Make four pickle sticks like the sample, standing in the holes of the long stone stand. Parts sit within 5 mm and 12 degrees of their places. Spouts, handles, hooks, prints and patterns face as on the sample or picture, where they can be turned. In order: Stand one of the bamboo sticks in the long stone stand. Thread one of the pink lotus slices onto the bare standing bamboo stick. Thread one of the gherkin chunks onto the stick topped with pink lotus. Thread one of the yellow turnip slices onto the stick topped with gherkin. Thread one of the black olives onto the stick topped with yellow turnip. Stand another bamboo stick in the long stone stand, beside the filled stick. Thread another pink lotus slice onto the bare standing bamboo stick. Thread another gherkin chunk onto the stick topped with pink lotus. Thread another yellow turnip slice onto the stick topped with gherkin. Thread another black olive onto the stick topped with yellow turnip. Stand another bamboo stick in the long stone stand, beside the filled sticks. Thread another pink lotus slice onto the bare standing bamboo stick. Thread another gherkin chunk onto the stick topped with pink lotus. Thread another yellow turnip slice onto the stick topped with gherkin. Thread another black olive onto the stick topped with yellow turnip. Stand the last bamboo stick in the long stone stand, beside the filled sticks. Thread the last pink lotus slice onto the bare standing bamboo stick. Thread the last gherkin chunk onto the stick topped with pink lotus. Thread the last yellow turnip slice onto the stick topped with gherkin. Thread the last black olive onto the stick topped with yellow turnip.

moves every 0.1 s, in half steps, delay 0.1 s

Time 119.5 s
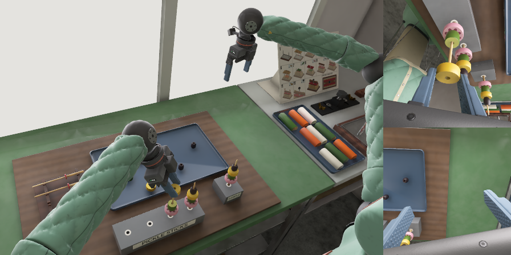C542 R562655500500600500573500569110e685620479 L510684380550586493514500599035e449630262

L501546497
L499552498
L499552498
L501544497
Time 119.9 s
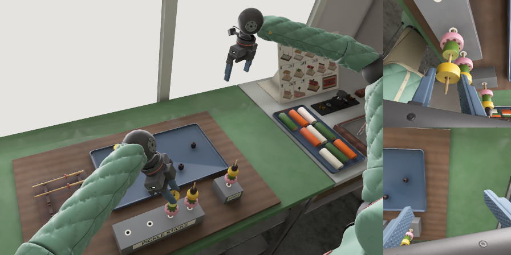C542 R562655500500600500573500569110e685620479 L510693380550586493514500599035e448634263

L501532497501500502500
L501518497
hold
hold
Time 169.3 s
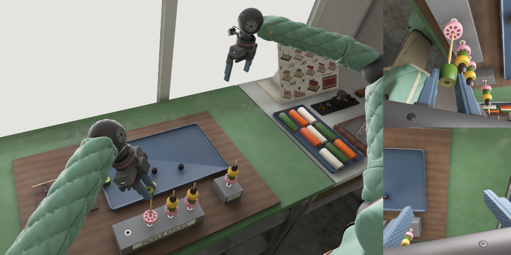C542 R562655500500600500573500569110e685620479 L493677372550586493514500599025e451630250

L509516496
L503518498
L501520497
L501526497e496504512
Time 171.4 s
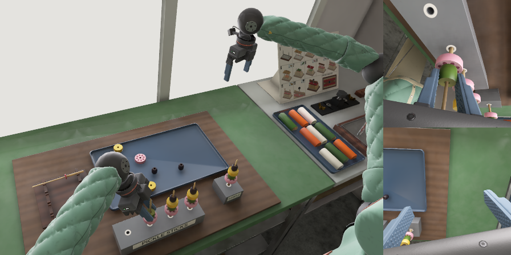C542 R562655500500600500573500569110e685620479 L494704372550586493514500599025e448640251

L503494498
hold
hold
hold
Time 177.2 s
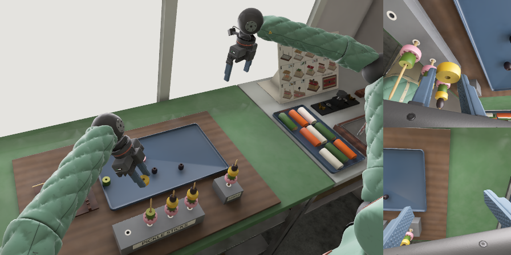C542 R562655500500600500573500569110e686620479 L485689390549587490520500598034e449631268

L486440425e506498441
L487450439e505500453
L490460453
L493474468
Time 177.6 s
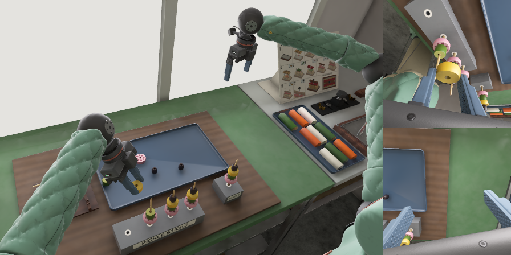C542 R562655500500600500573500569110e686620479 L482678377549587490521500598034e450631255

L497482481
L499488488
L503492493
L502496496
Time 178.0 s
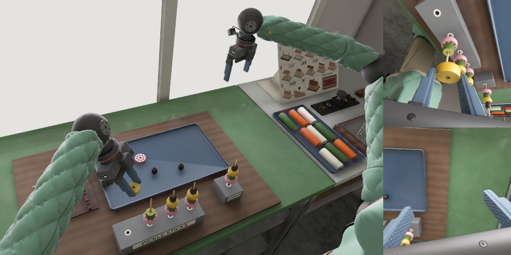C542 R562655500500600500573500569110e685620479 L481676374549587490521500598034e450631253

hold
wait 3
L503498501
hold
hold
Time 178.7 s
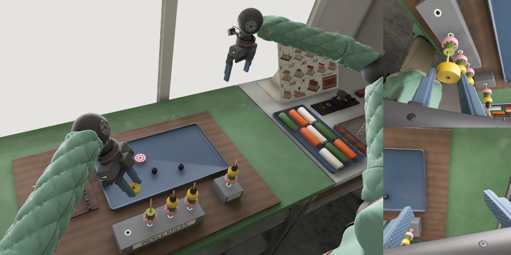C542 R562655500500600500573500569110e685620479 L481676374549587490521500598034e450631253

hold
L517498496
L533498492
L548500489
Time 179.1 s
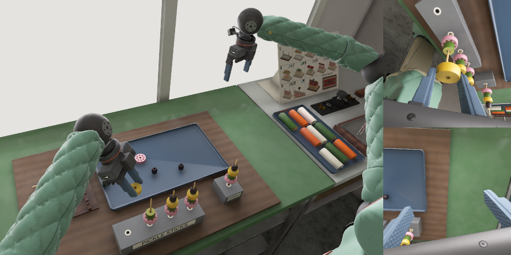C542 R562655500500600500573500569110e685620479 L483676374549587490521500598034e450631253

L550500488e502494506
L544504490
L532506493
L519512497
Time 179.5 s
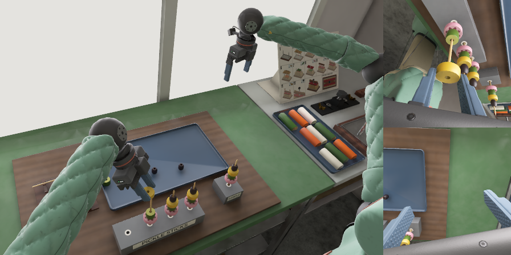C542 R562655500500600500573500569110e685620479 L493678372549587490521500598034e451630251

L509516496
L503518498
L503520498
L502524499
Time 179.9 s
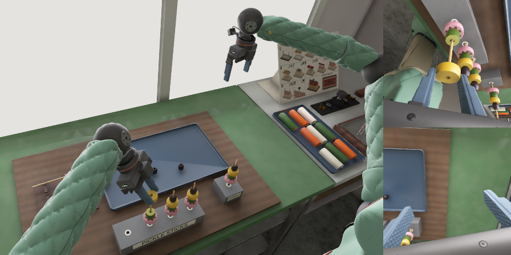C542 R562655500500600500573500569110e685620479 L494682372549587490521500598034e450632252

L501530497
L501540497e493512512
L501548497e492514513
L502552499e490518514
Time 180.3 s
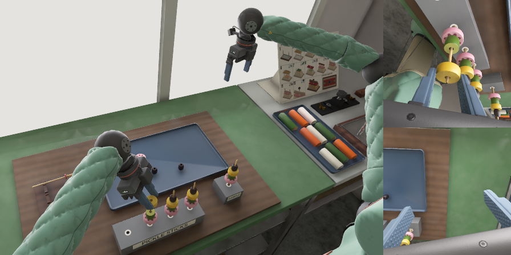C542 R562655500500600500573500569110e685620479 L494688372549587490521500598034e450633252

L501550497e490520514
L501546497e492518513
L501532497e495512513
L503518498
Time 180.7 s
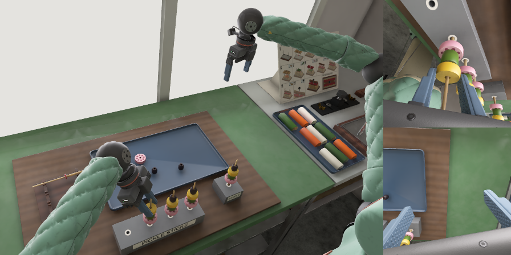C542 R562655500500600500573500569110e685620479 L494698372549587490521500598034e448637252

L502506499
hold
hold
L501502497500500500517
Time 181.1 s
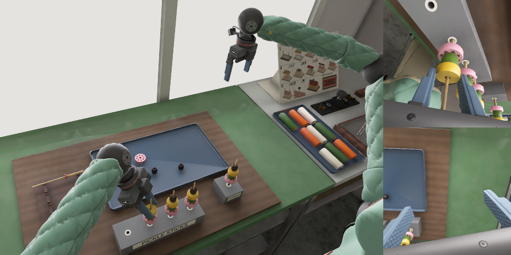C542 R562655500500600500573500569110e685620479 L494698372549587489521500598034e448637253

L501498497
hold
L502494499
hold
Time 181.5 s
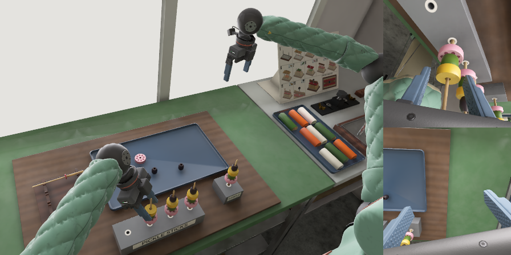C542 R562655500500600500573500569110e685620479 L494698372549586489521500598051e448637252

hold
hold
hold
L487492502
L472484505
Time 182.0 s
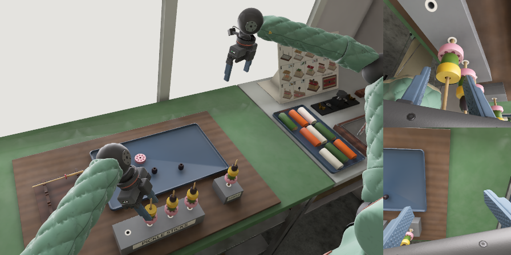C542 R562655500500600500573500569110e685620479 L494698372549587489521500598051e448637252

L451476514
L447474526500500500495
L477490552500498500500e495486564
L518510580e493482594
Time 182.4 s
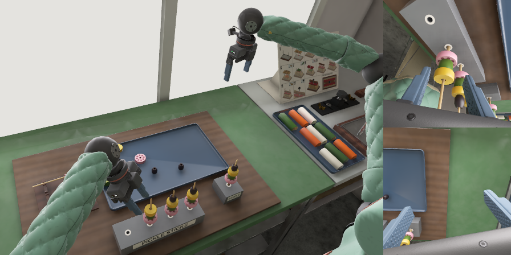C542 R562655500500600500573500569110e685620479 L485694375549586490521500598051e448637254

L546524592501498502495e495484610
L554526594501496502500e497492613
L556528590500496500495e500496611
L555528588500496500500e503500611
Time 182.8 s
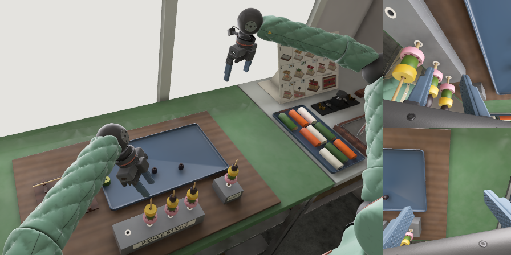C542 R562655500500600500573500569110e685620479 L491698392549587490519500598041e448633273

L552528588e506506612
L554528591503496501500e511506616
L553528592e514508614
L551526589502496499500e517512611
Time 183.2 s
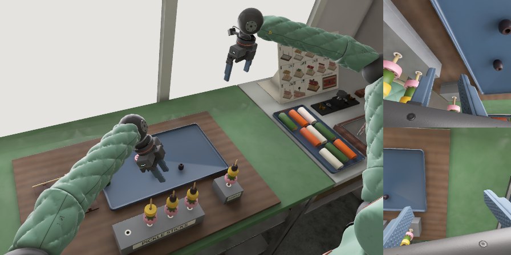C542 R562655500500600500573500569110e686620479 L502705411549587491517501599036e449632294

L553526589500496500497e521516614
L549526583e523522605
L543530570503498501500e521524592
L531536554e516530574
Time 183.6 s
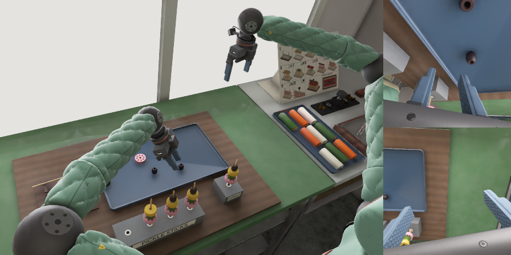C542 R562655500500600500573500569110e686620479 L514712432549587492515501599036e455634318

L517532529e509528549
L508528512500498500500e505524533
L503518501
L502510499
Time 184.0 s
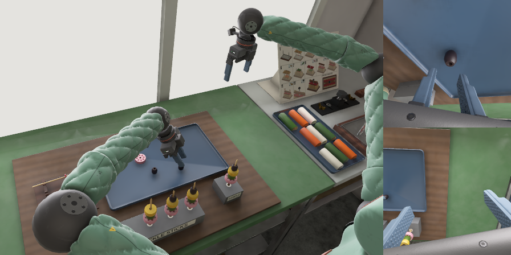C542 R562655500500600500573500569110e685620479 L517719438550587493514500599033e456637324

hold
hold
hold
hold
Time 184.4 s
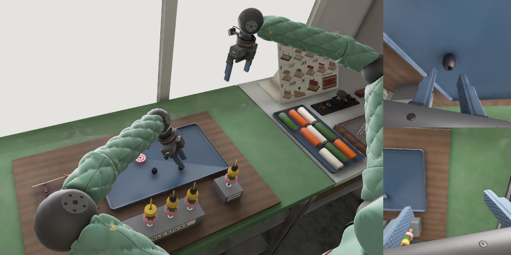C542 R562655500500600500573500569110e686620479 L518720438550587493514500599033e456637324

hold
hold
L499496496
L498496494
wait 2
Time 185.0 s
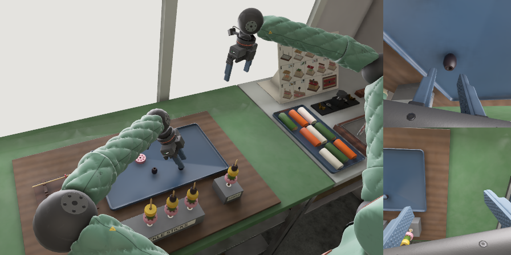C542 R562655500500600500573500569110e686620479 L517719438550587493514500599033e456637324

hold
L501512497500500500497
L501526497
L501532497
L499526498502500499497
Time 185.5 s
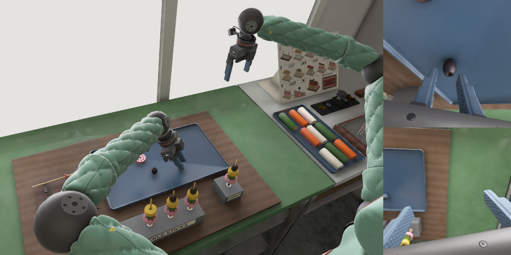C542 R562655500500600500573500569110e686620479 L517723438549587493514500599030e456639324

L501514497
L499504496500500500497
hold
L501496497501500502497
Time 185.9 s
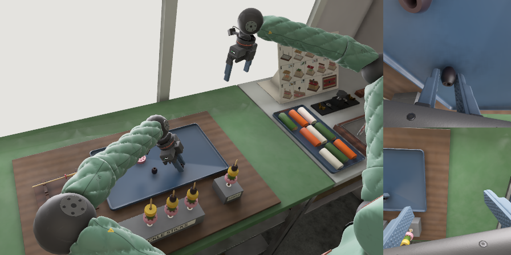C542 R562655500500600500573500569110e686620479 L517726438550586493514500599024e455641325

hold
L501498497500500500497
L499498498
hold
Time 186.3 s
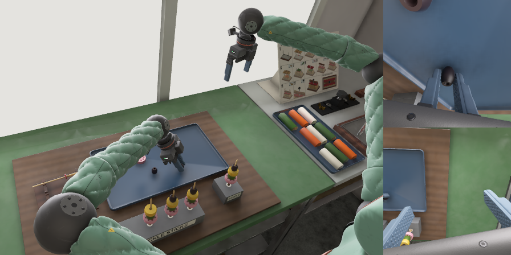C542 R562655500500600500573500569110e686620479 L517726438550587493514500599020e455641325

hold
L501494497
L501490497
L501480497e505498511
L499466496e506492508
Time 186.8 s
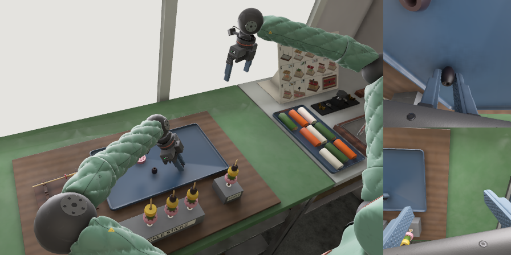C542 R562655500500600500573500569110e686620479 L517726438550587493514500599020e455641325

L498442494e506482501
L495424489e504478492
L485412471e500472471
L474412447e492472450
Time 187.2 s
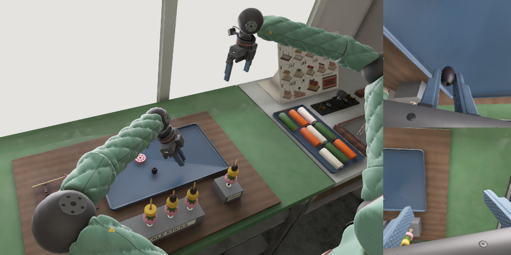C542 R562655500500600500573500569110e686620479 L517713437549587493514500599020e456633320

L460426426e483480429
L453442413e479492420
L450452408e481496414
L452454407e484498412
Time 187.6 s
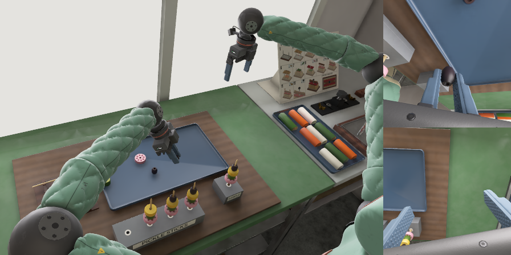C542 R562655500500600500573500569110e686620479 L508700422549587494513500599020e452629301

L452452407e487500412
L451452405e488504411
L453454409e492504416
L453454409e494506417
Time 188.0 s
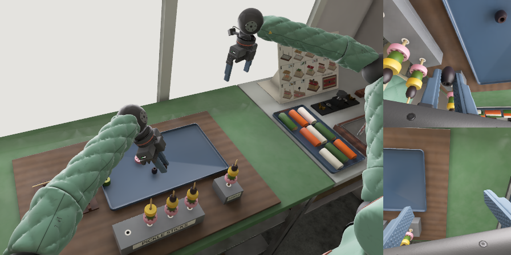C542 R562655500500600500573500569110e686620479 L499691406550587494513500599020e450628285

L450454408e497510417
L450452408e500512418
L454458415e501514427
L461460425e503512437
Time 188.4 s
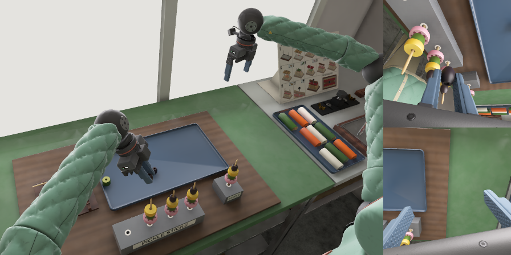C542 R562655500500600500573500569110e686620479 L488681385550587494513500599020e450629260

L471470443e502510457
L479478459
L486486473
L494490485
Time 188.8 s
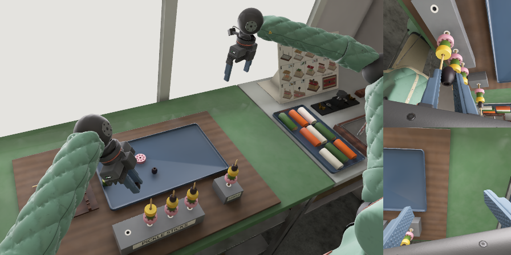C542 R562655500500600500573500569110e685620479 L482676374550587494513500599020e451631251

L499492491
hold
hold
L502498499
